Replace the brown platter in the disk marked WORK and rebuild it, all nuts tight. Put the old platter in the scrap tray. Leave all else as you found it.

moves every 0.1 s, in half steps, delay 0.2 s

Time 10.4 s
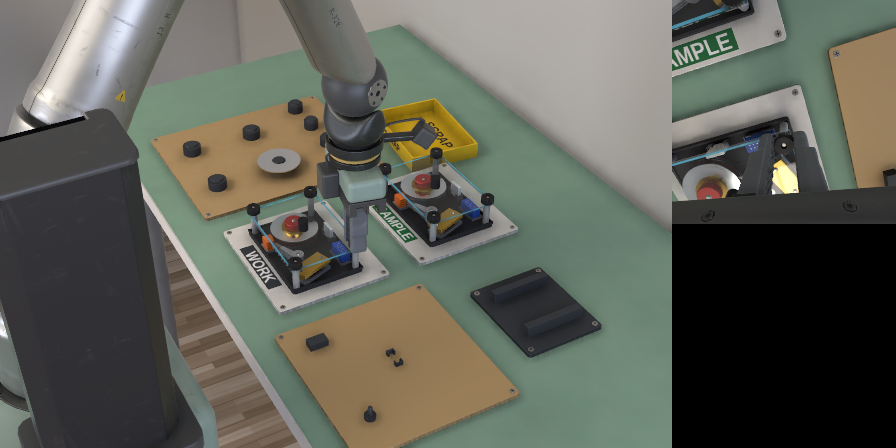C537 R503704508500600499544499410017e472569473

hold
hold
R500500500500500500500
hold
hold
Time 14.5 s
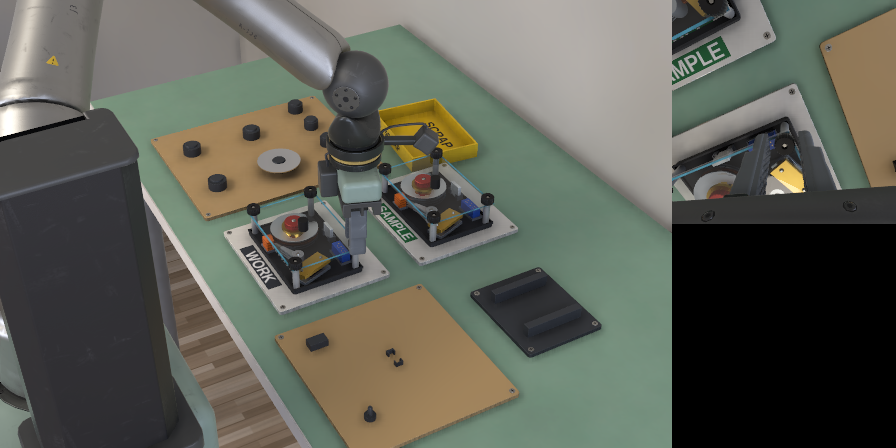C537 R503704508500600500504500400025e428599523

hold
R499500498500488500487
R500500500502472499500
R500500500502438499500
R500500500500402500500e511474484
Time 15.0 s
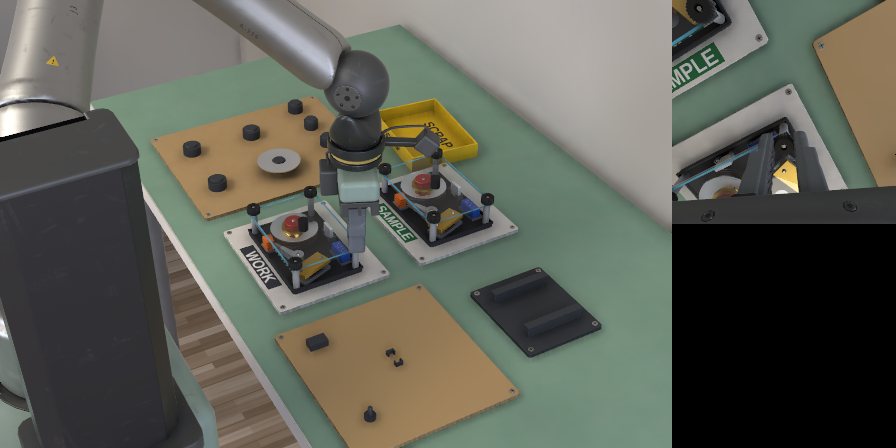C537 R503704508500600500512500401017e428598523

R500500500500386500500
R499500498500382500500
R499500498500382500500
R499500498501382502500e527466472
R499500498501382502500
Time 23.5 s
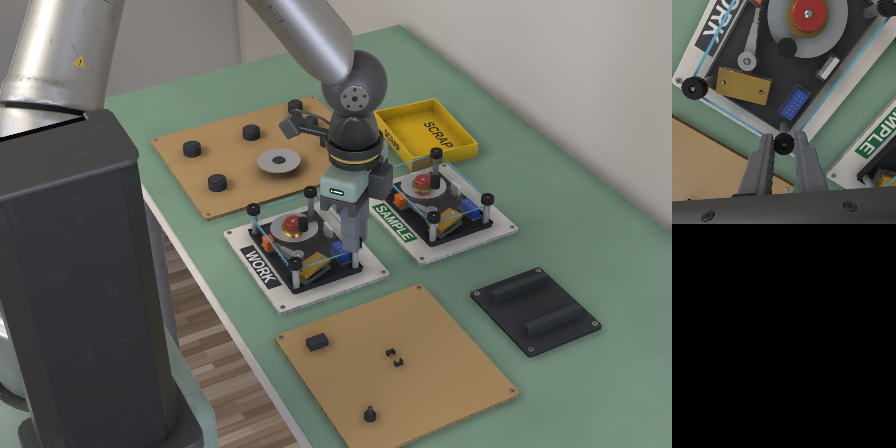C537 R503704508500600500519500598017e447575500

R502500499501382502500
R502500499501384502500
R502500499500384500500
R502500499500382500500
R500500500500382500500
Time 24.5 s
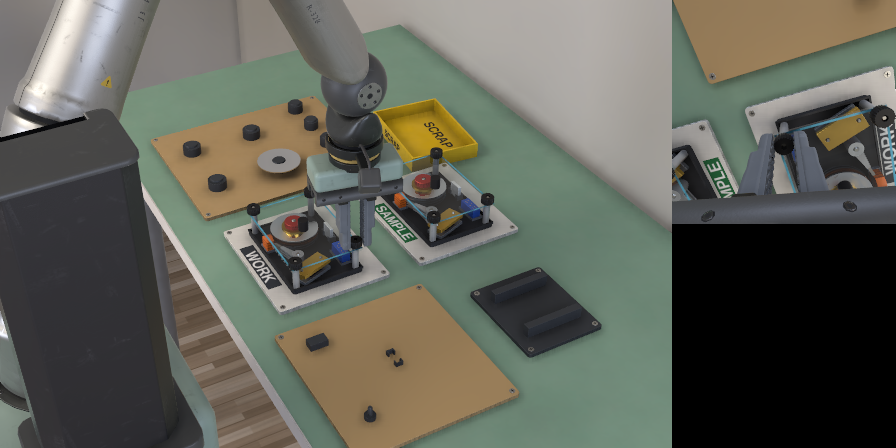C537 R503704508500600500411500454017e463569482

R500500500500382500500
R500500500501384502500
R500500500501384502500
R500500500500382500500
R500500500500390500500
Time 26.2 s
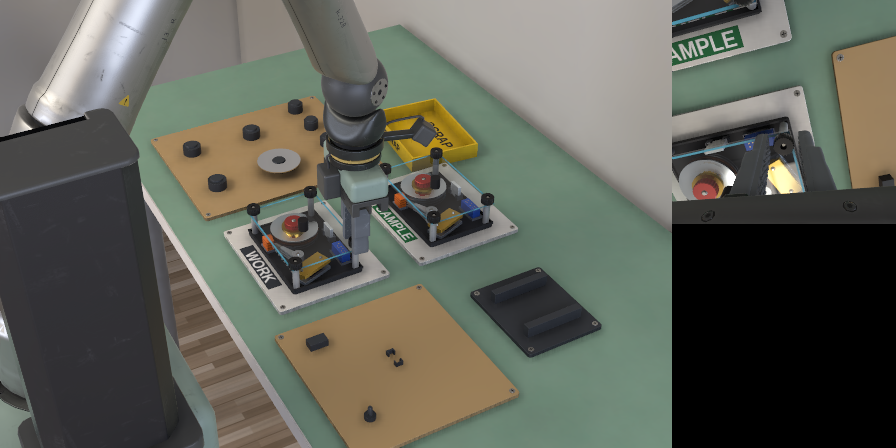C537 R503704508500600500510500400025e471568473

R500500500500618500500
R500500500500616500500
R500500500499616498500
R500500500497616499500
R500500500500616500500
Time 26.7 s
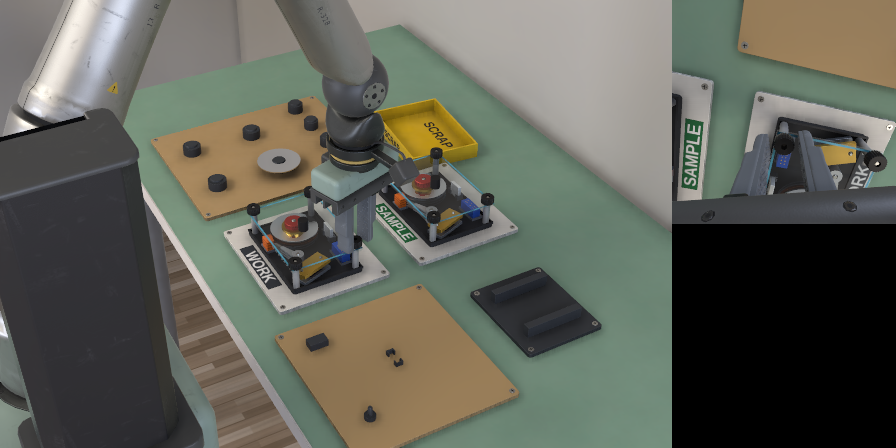C537 R503704508500600500415500447025e464568481

R500500500500616500500
R500500500500618500500
R500502500500618500500
R500500500500616500500
R500500500500616500500
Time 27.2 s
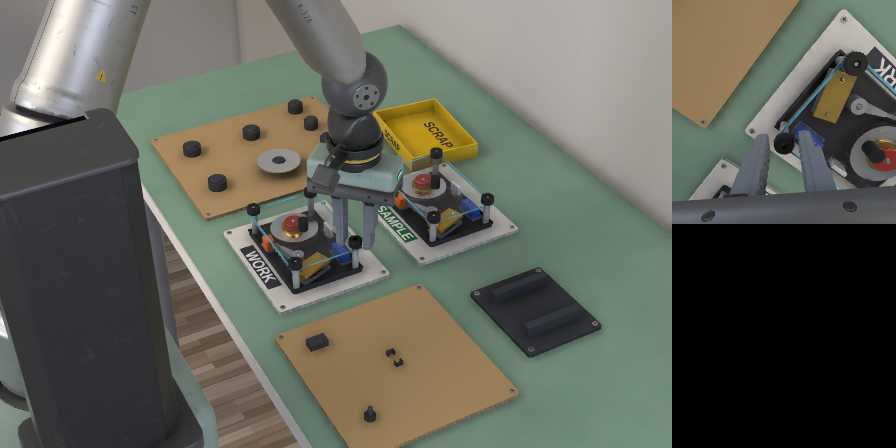C537 R503704508500600500416500554025e457570489

R500500500500616500500
R500500500500616500500
R498500501500616500500e465520541
R500500500500618500500
R500500500500618500500
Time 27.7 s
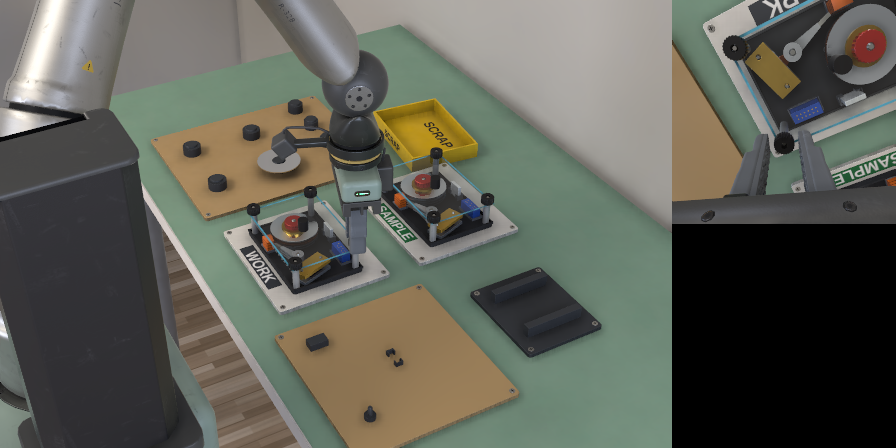C537 R503704508500600500510500599025e449574498

R500500500500616500500
R500502500498616501500
R500502500498618501500
R500500500499616498500
R500500500499616498500
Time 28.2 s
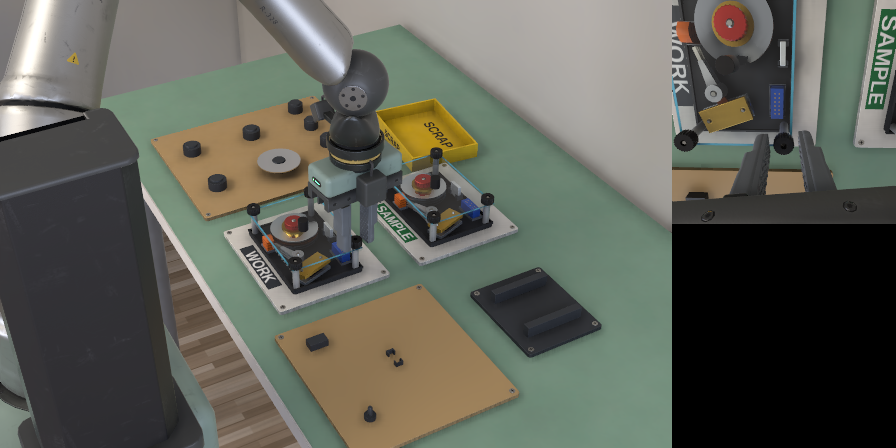C537 R503704508500600500594501534025e440581509

R500500500500618500500
R500500500500618500500
R500500500499618498500
R500500500499608498500
R500500500500566500500e485524518
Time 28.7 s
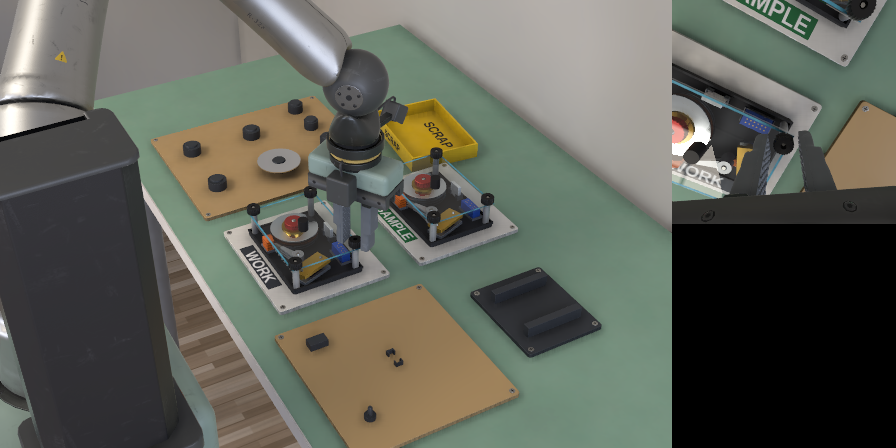C537 R503704508500600500572500430025e432590517

R499502498500524500500
hold
R500500500
R500500500500498500485
R500500500500490500500
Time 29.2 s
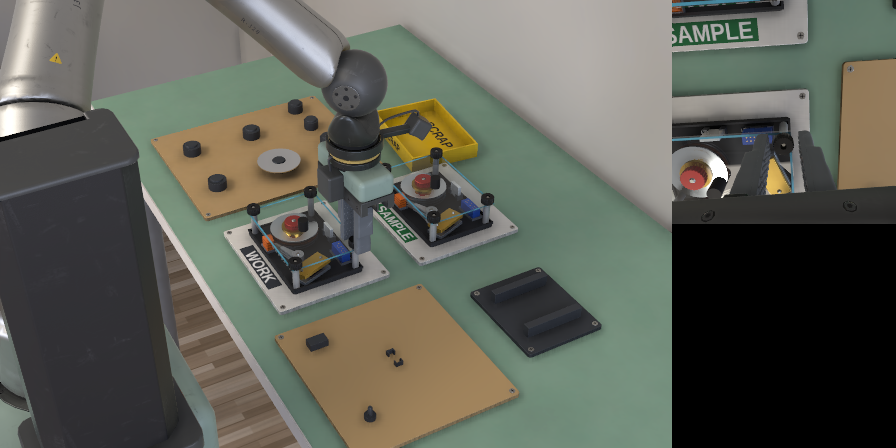C537 R503704508500600500548500412025e430593520

R500500500500474500500
R500500500501438502500
R500500500501402502493
R500500500500384500500
R500500500500382500500e526468470
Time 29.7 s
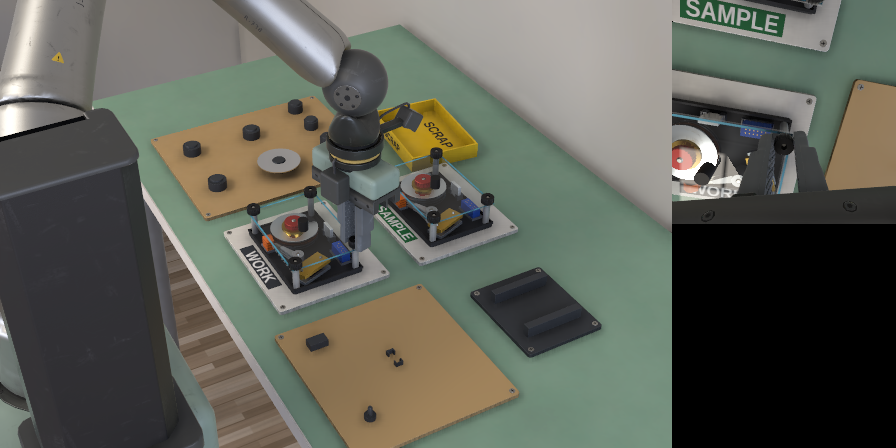C537 R503704508500600500581500442016e433588516

R500500500500382500500
R500500500500382500500
R502500499501384502500
R502500499501384502500
R502500499500382500500
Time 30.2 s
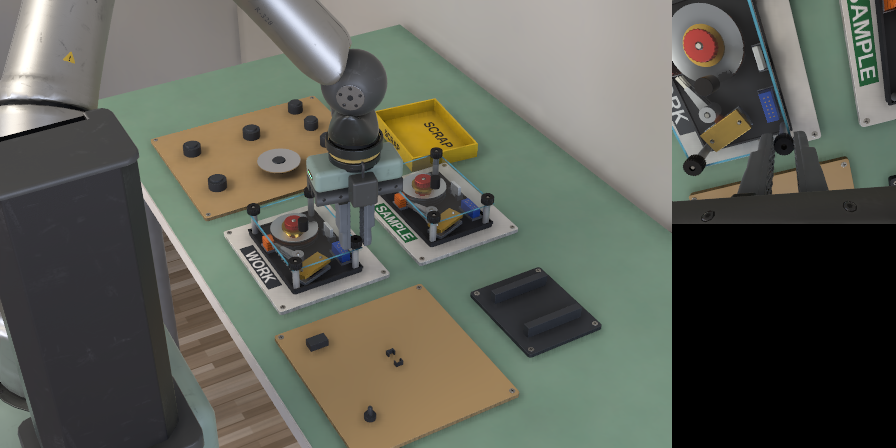C537 R503704508500600500588500548016e441579507

R502500499500382500500
R502500499500384500500
R502500499500384500500
R502500499500382500500e528486470
R502500499500382500500
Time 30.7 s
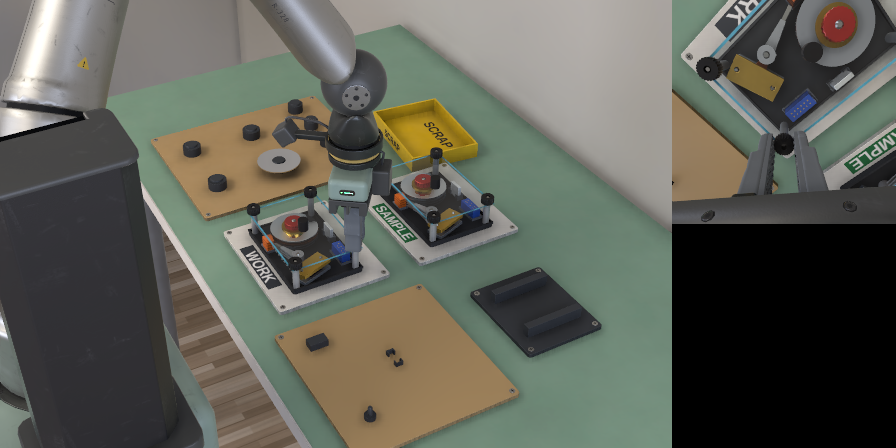C537 R503704508500600500496500600016e450573497

R502500499500382500500
R502500499500382500500
R502500499500384500500
R502500499500384500500
R500500500500382500500
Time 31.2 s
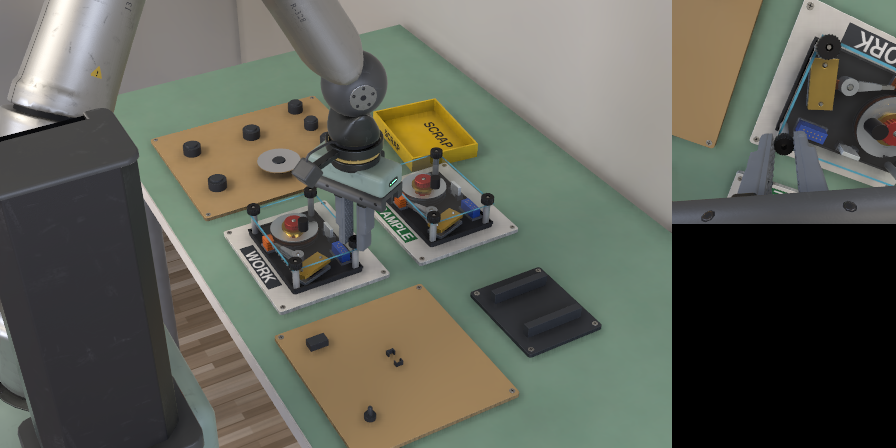C537 R503704508500600500408500540016e458569488

R500500500500382500500
R500500500500384500500
R500500500500384500500
R500500500500382500500
R500500500500384500500
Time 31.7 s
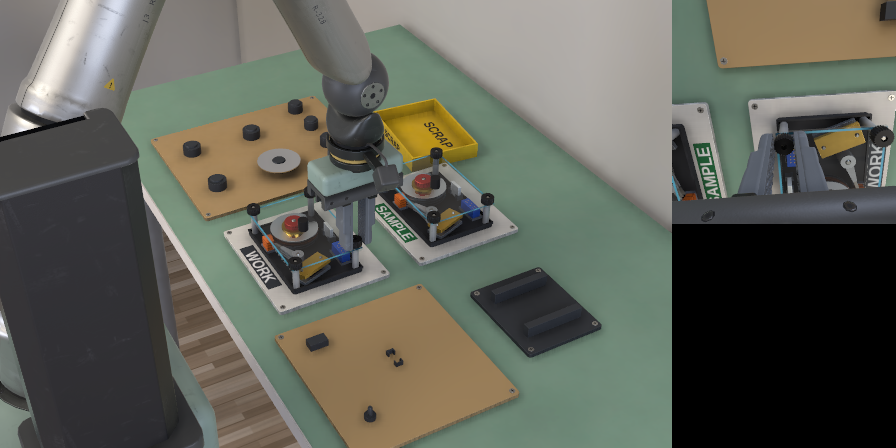C537 R503704508500600500424500435016e465568479

R500500500500384500500
R500500500500384500500e521502474
R500498500500384500500
R500496500501392502500
R500496500501432502500
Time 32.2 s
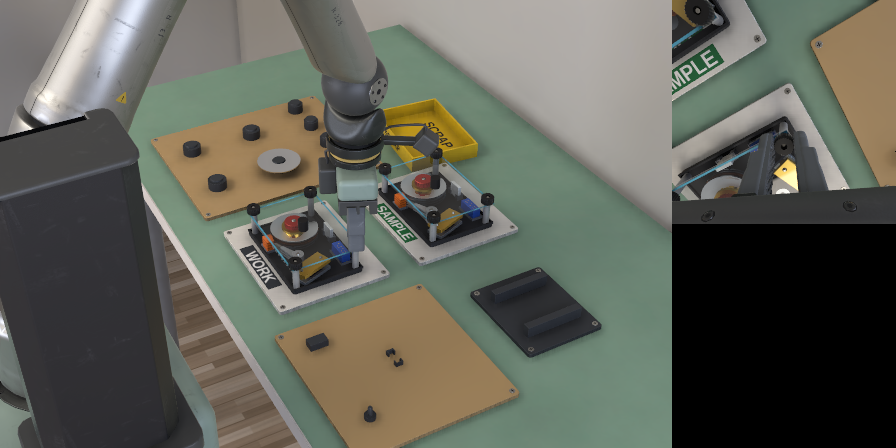C537 R503704508500600500526499403016e471568472

hold
R500500500
hold
R500498500500508500500
R500484500500550500500
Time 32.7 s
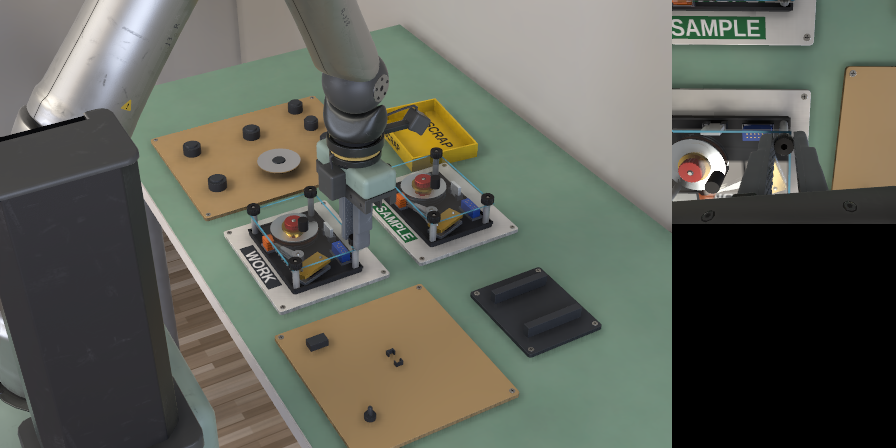C537 R503703508500600500553500415016e473569469

R501470496500594500500
R501468470499612498500
R503476440499614498500
R506490410500616500500
R507508394500616500500
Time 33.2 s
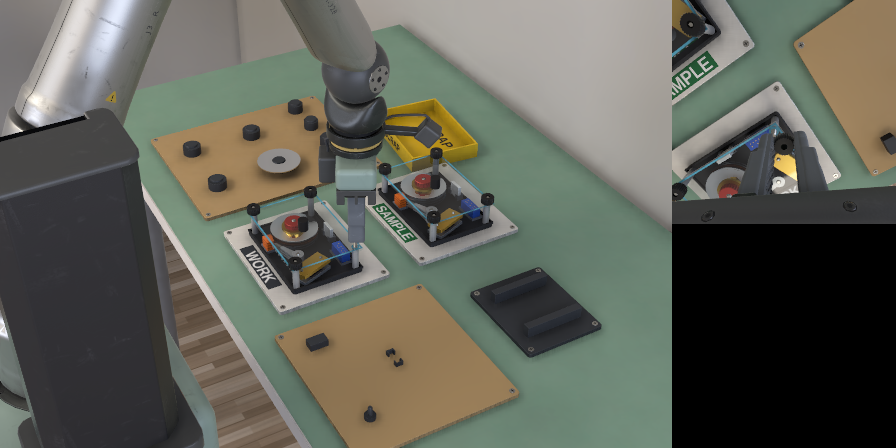C537 R504697501501600500475500403016e465564468

R505540408500616500500
R502564432498616501500
R502566461498616501500
R500550487500606500500e528532546
R500536500500566500500e520524535
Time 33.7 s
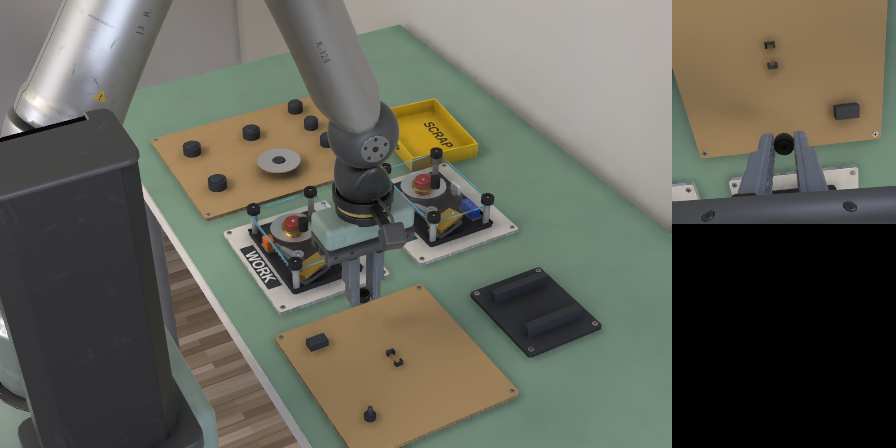C537 R505708480500600500402500479016e470567469

R501528502
R500516500500502500500
R500506500
R500502500
hold
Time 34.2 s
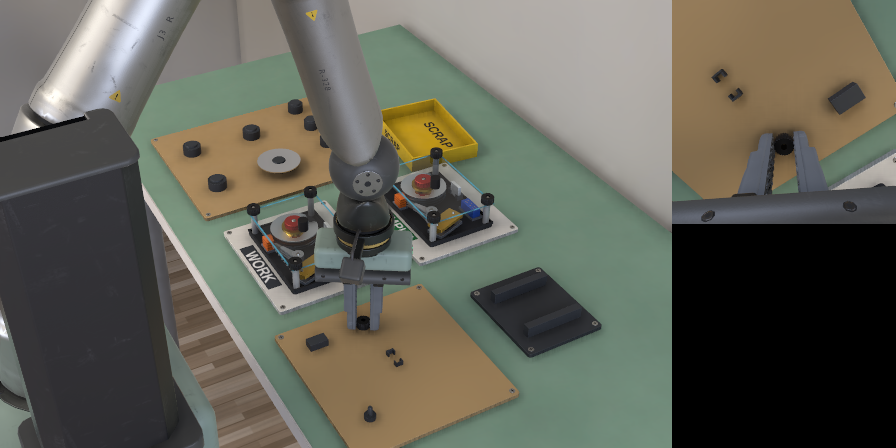C537 R505714480500600500400500509016e474571474

hold
R500500500500500500510
hold
hold
hold
R500492500500524500500
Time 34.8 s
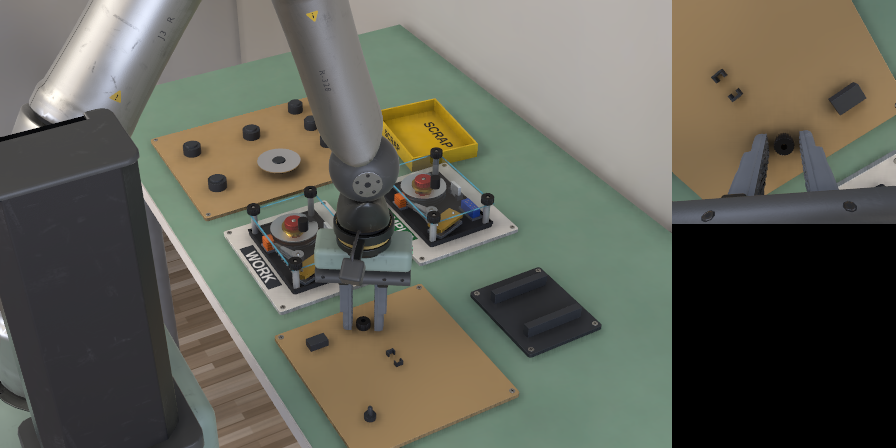C537 R505714480500600500400500509026e474571474

R500476500500568500500
R494458506500598500500
R487444517500606500500
R477442531498606501500
R465452547498606501500
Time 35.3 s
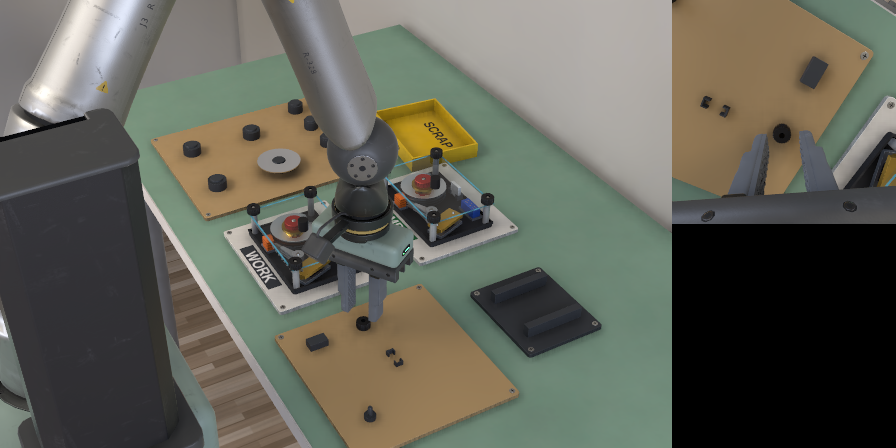C537 R504706482500600500426500567026e463567478

R457468561499608498500
R450484565500608500500
R449492568500608500500
R451498567500608500500
R449500568500608500500
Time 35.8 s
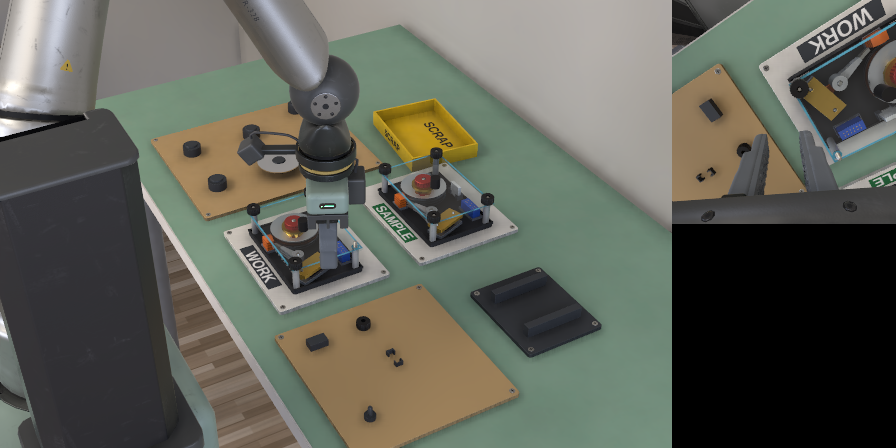C537 R492698497500600500518500598026e440565489

R449500568500608500500
R449500568500608500500
R449500568500608500500e409540543
R450502565500608500500
R451504563500608500500
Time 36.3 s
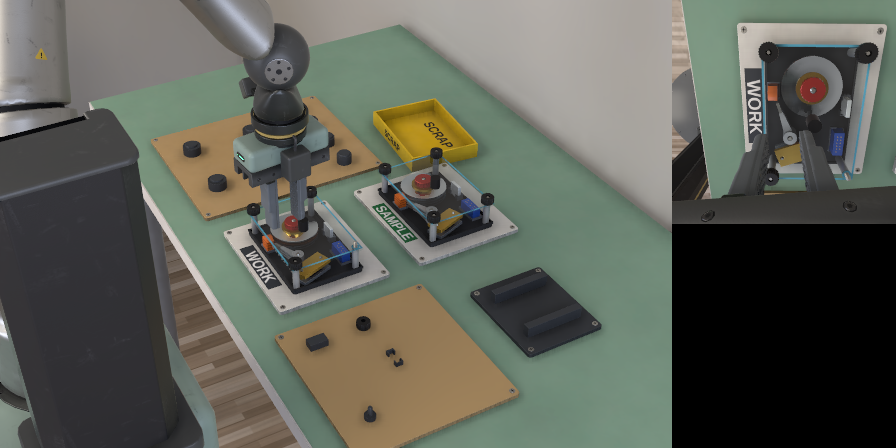C537 R478698516500600500594500535026e418573501

R462512551500608500500
R477524531499608498500
R490528514499608498500
R497524505502610499500
R498516501502584499500
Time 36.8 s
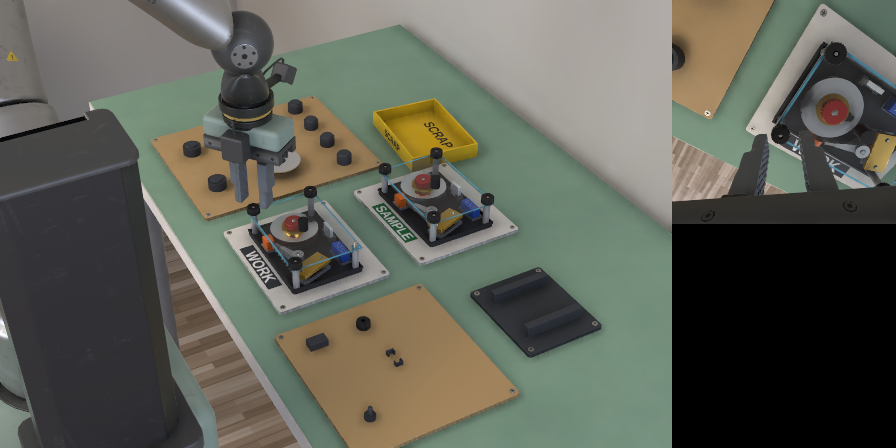C537 R469702527500600499578499438026e400587511

R499510498500540500500
hold
R502502499
hold
hold
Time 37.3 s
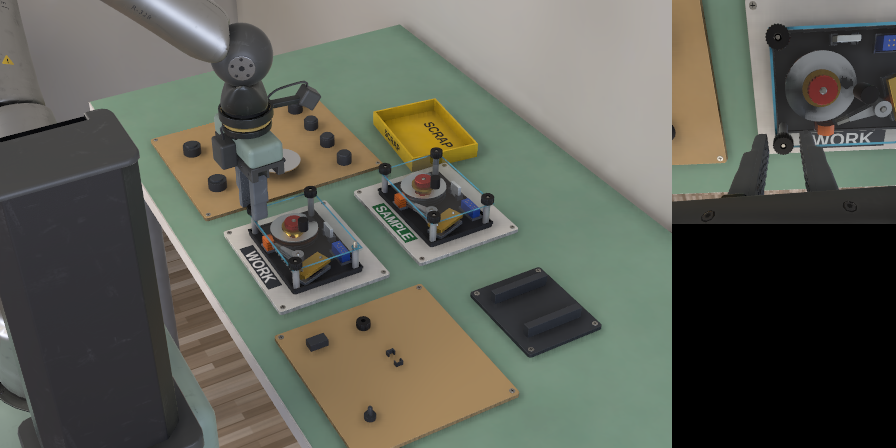C537 R469705527500600500549500413026e398592513

R500500500500490500483
R500500500500474500500
R500500500500436500500
R500500500500400500500e525472487
R500500500500386500500
R500500500500382500493
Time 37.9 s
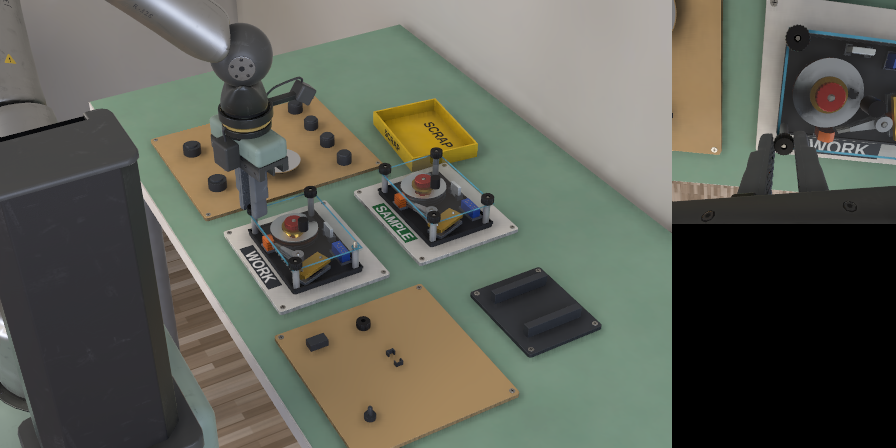C537 R469705528500600500576500435017e402588512

R502500499501382502500
R502500499499382503500
R502500499500382500500e538472481
R502500499500382500500
R502500499500382500500
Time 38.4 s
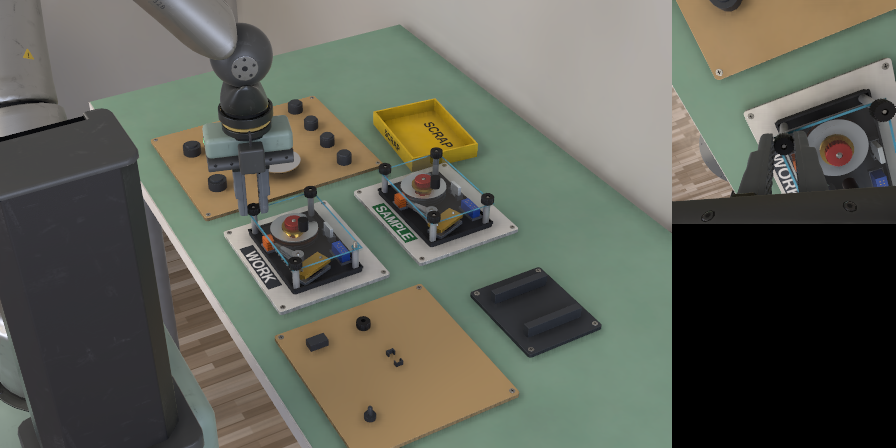C537 R469705528500600500592500540017e412579506

R502500499500382500500
R502500499500384500500
R502500499500384500500
R502500499498382501500
R502500499498382501500
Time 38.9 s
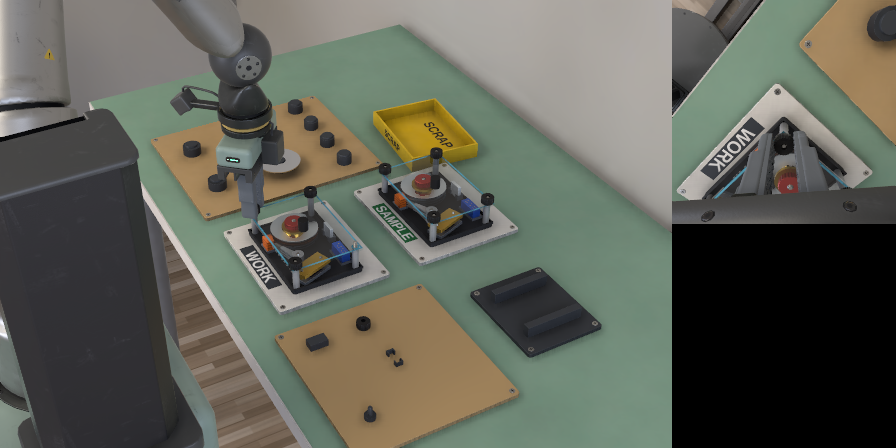C537 R469705528500600500504500600017e424572500

R502500499501382502500
R502500499501382502500
R502500499500382500500
R503500501500382500500
R503500501500384500500
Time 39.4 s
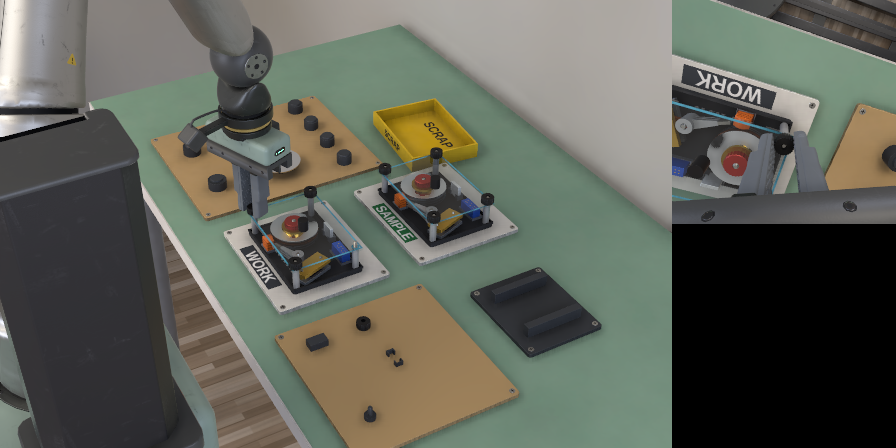C537 R469704527500600500411500546017e436568495

R503500501500384500500e529496486
R503500501500382500500
R502500499500382500500
R502500499500382500500
R500500500500382500500
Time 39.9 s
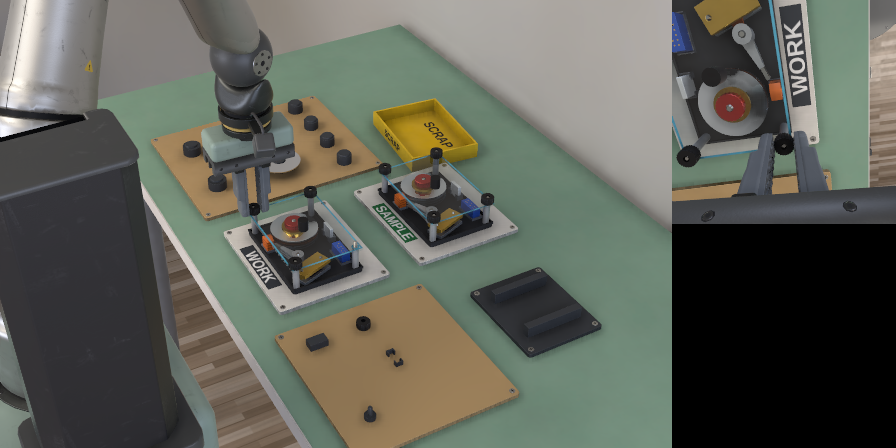C537 R469704527500600500420500440017e445567490

R500500500500384500500
R500500500500384500500
R500500500501382502500
R502500499499382503500
R502500499500382500500
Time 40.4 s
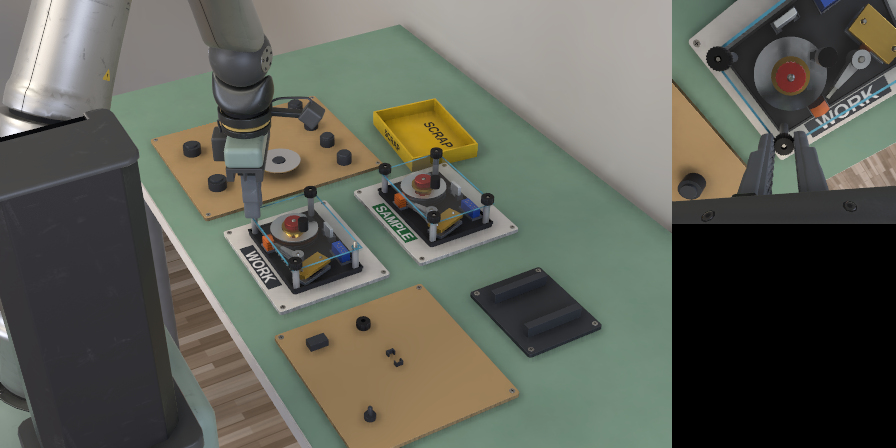C537 R469704528500600500518500402017e454567485

R502500499500392500500e525502487
R502500499500434500500
R502500499500476500500
hold
hold
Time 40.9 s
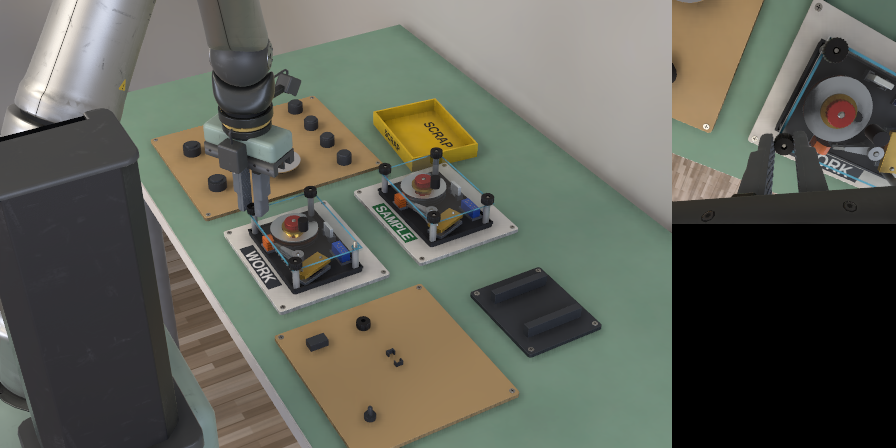C537 R469704528500600500587500450017e460568483

R502500499500512500510
R502500499500528500508
R500500500500566500500
R498500501500602500500
R500502500500616500500
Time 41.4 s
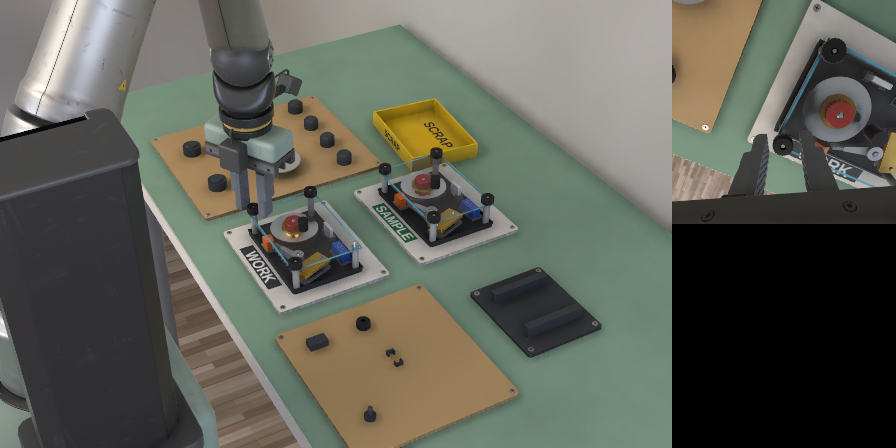C537 R469704527500600500579500438025e458567483

R500502500500618500500
R500500500500618500500
R500498500499618498500
R500500500499616498500
R498500501500616500500
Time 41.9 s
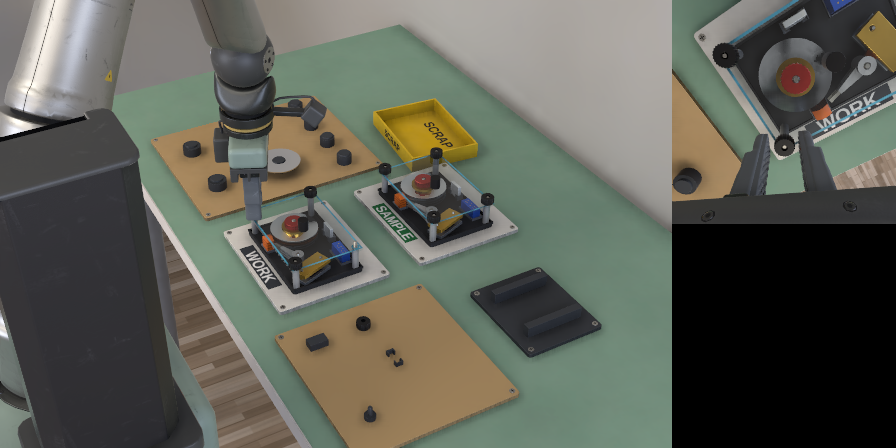C537 R469704528500600500480500402025e449567488

R499500498500616500500
R499500498500618500500
R500500500500618500500e461506522
R500500500500616500500
R500500500500616500500
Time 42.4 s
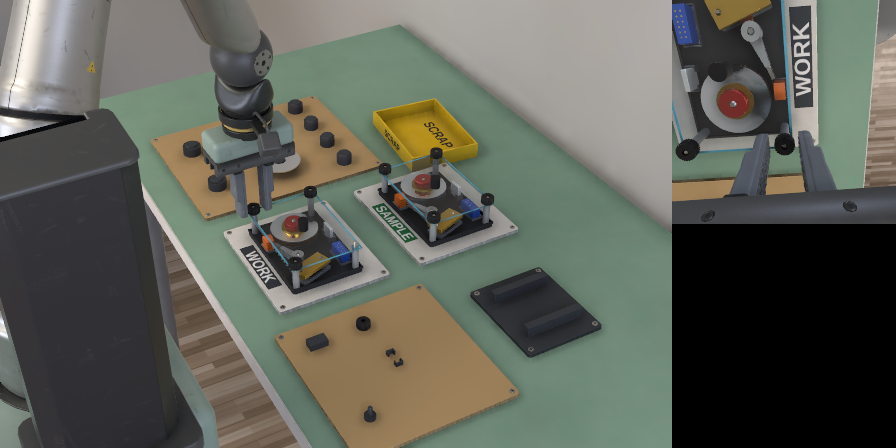C537 R469704527500600500403500475025e440568493

R500500500500618500500
R500500500500618500500
R500502500500616500500
R500500500500616500500
R500500500500618500500
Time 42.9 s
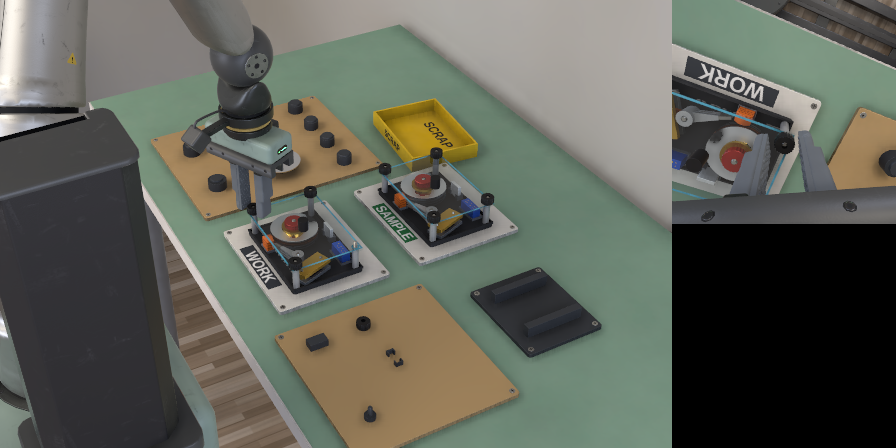C537 R469704527500600500435500576025e430570498

R500500500500618500500
R500500500500618500500
R500500500500616500500e449526525
R500502500500616500500
R500502500500618500500
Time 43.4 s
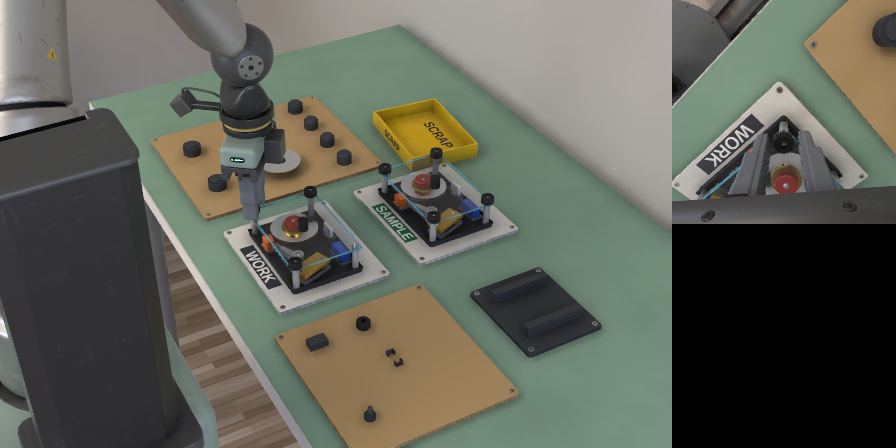C537 R469704527500600500541500591025e418575504

R500500500500618500500
R500500500499616498500
R500500500499616498500
R500500500500618500500
R500500500500618500500
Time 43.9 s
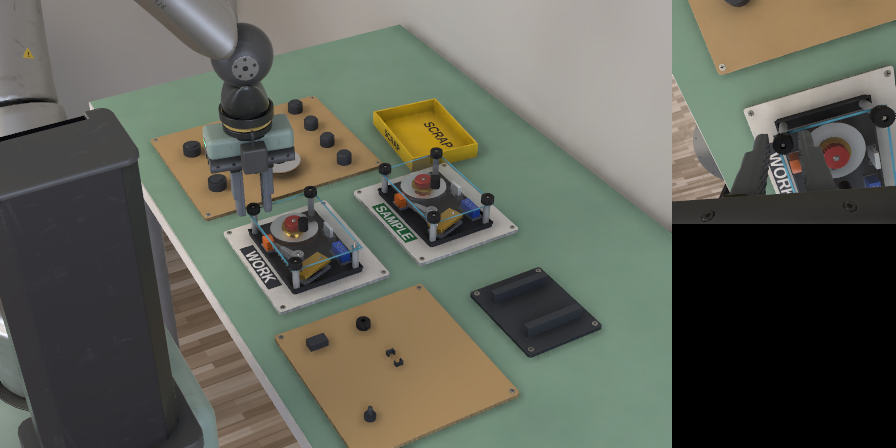C537 R469704528500600500600500504025e406584510

R500500500500618500500
R498500501500608500500e468538517
R500500500500568500500
R500502500500524500500
hold
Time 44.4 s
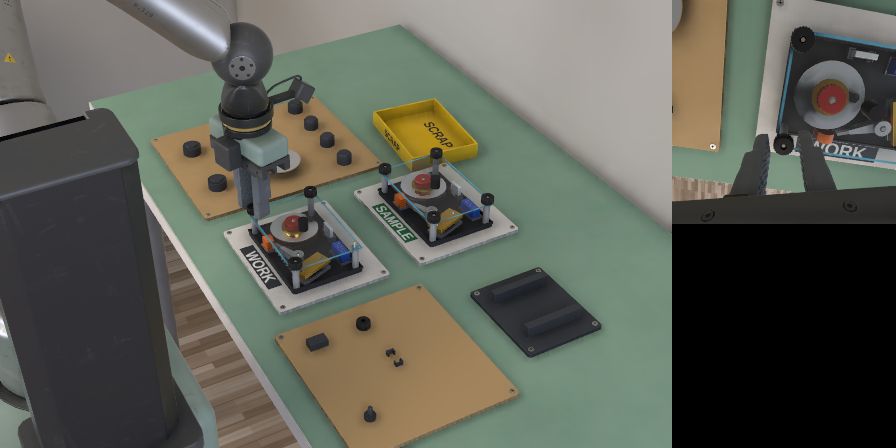C537 R469704528500600500553500415025e397592514

hold
R500500500500490500487
R500498500500474500500
R500498500500436500500
R500498500500400500500
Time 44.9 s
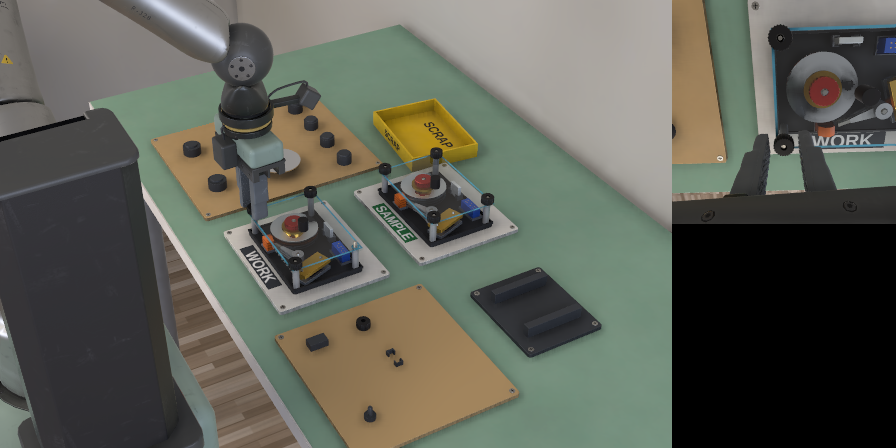C537 R469705528500600500554500416017e398591514

R499498498500386500500
R499500498500382500500e534468482
R501500497500382500500
R501500497498382501500
R501500497498382501500
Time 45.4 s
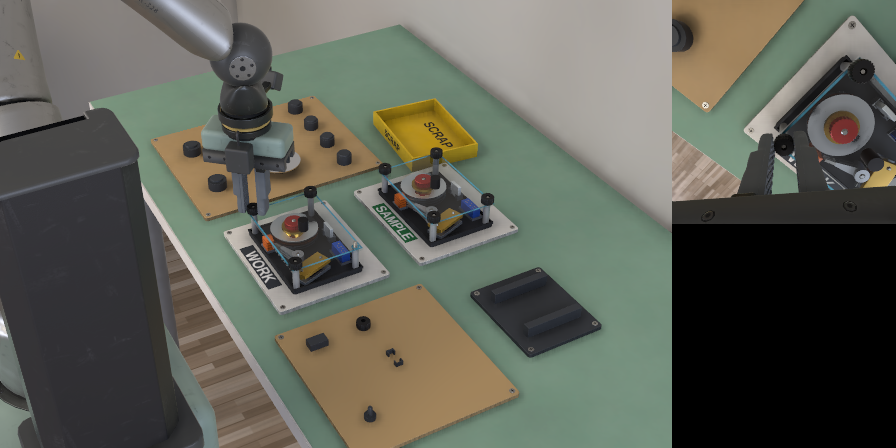C537 R469705528500600500600500497017e407582509

R502500499501382502500
R502500499501382502500
R502500499500382500500
R502500499500382500500
R502500499500382500500
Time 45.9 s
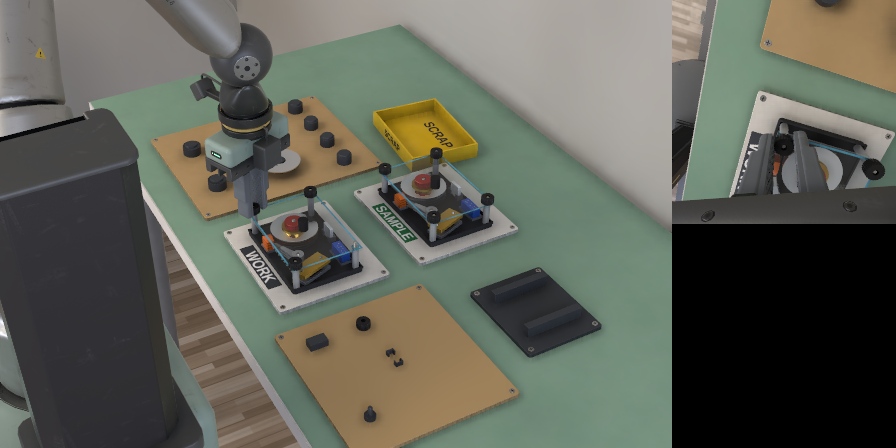C537 R469704528500600500547500588017e419574503

R502500499500382500500
R502500499500382500500e534488482
R503500501500384500500
R503500501500384500500
R503500501500382500500
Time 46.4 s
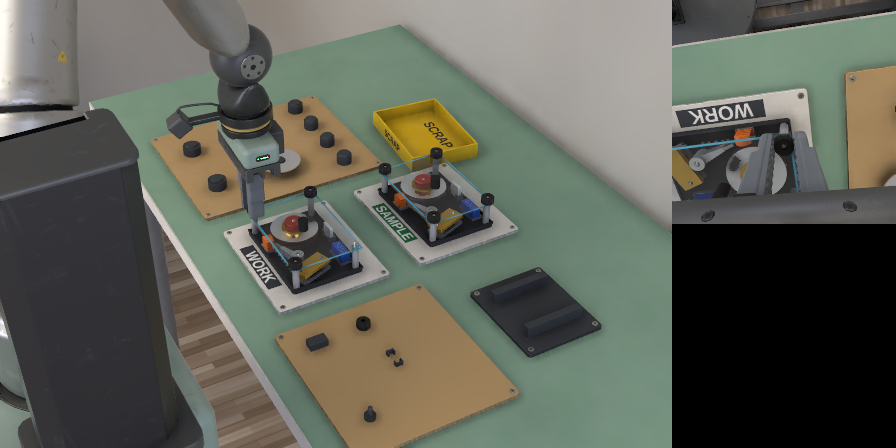C537 R469704527500600500440500580017e430570497

R503500501500382500500
R503500501500382500500
R503500501500382500500
R501500502500382500500
R501500502501382502500
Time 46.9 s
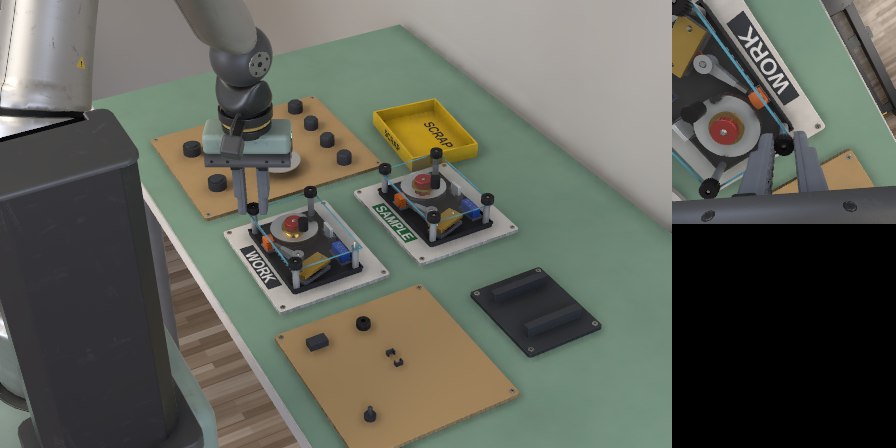C537 R469704527500600500402500481017e440568492

R501500502501382502500
R501500502500382500500
R500500500500382500500
R500500500501384502500
R500500500501384502500
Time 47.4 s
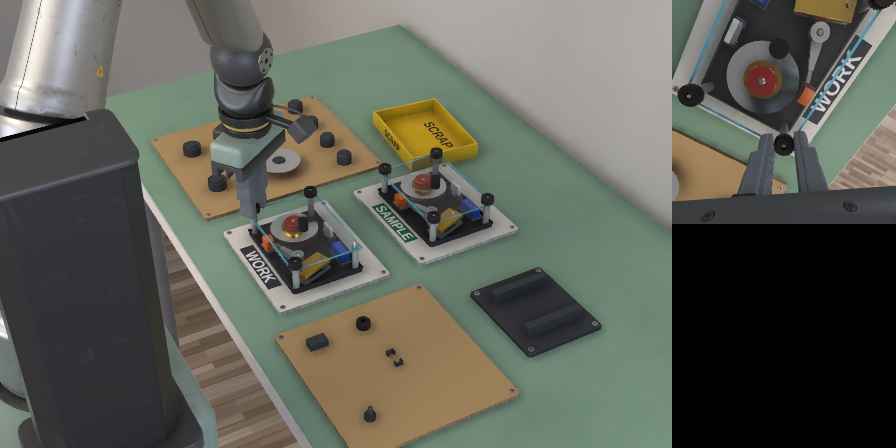C537 R469704527500600500474500403017e450567487

R500500500500382500500e527502487
R500500500500382500500
R500500500500392500500
R502500499500432500500
hold
